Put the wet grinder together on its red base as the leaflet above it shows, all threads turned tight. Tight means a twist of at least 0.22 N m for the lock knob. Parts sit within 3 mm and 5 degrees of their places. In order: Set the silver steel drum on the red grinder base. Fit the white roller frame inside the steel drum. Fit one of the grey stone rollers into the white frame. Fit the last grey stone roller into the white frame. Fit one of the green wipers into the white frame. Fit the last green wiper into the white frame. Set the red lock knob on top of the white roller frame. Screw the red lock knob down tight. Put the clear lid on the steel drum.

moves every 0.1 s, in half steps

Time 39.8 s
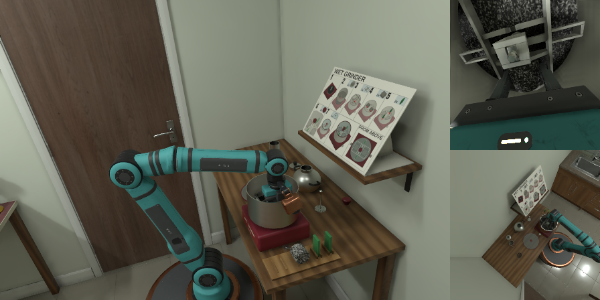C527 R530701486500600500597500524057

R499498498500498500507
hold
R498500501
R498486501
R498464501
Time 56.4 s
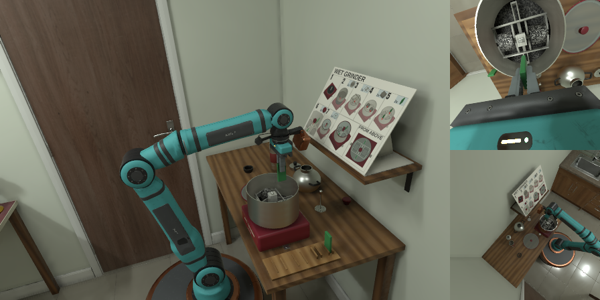C527 R537661502500600500475500597009

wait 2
R503518500507500499500
R511540501515500496500
R518568501525502496500
R524580501531502494500
R521582501529502495500
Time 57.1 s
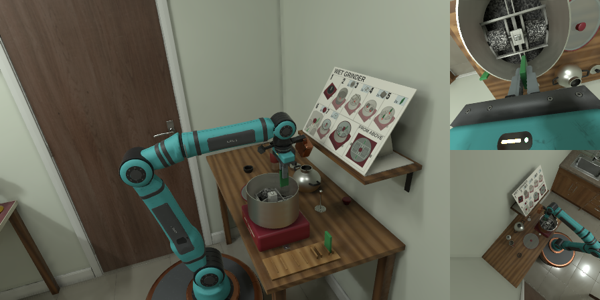C527 R540670502501599512476489596009

R518574501523502494500
R510558500
R504542499
R500524497502500499500
R499514493
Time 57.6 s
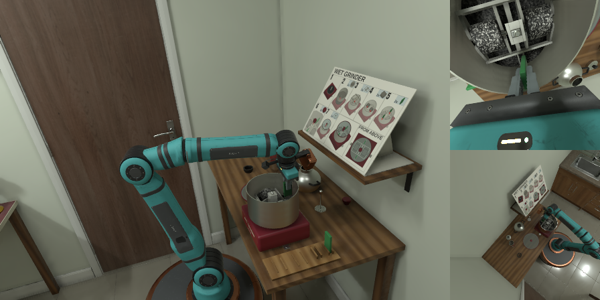C527 R543683502504597522476479595009

R499506488
R497504487
R495502494494500499500
R493502501488500497500
R493506511477500500500
